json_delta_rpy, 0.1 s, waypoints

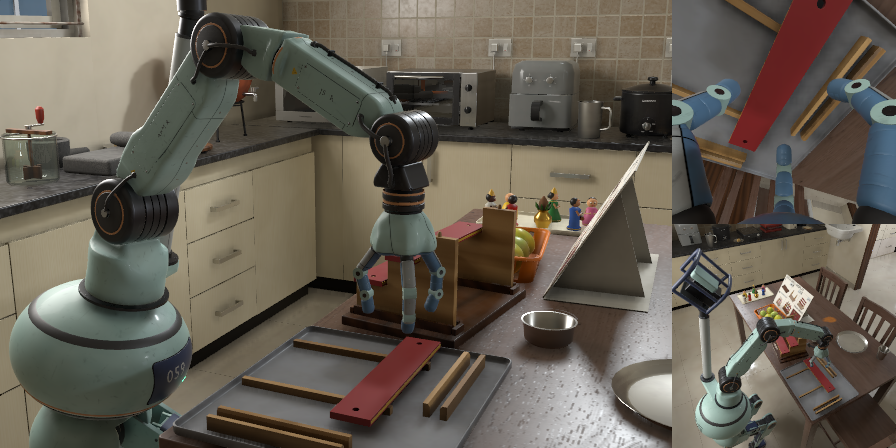R 507 -169 867, 0 0 -100, 99 -16 0, 90, tips 0 -53 147, 46 26 147, -46 26 147. Base. Camera 748 -1240 1261, -29 93 -24, 95 30 -1

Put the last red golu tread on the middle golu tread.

{"arm": {"position": {"x": 0.1, "y": -20.1, "z": -32.0}, "rotation": {"roll": -0.4, "pitch": -0.2, "yaw": -2.4}, "thumb": {"thumb_x": 0.0, "thumb_y": 0.7, "thumb_z": 0.0}, "index": {"index_x": 0.4, "index_y": 0.1, "index_z": 0.0}, "middle": {"middle_x": -0.2, "middle_y": 0.5, "middle_z": -0.1}}, "base": {"forward": -0.1, "left": 0.1, "turn_left": 0.0}}
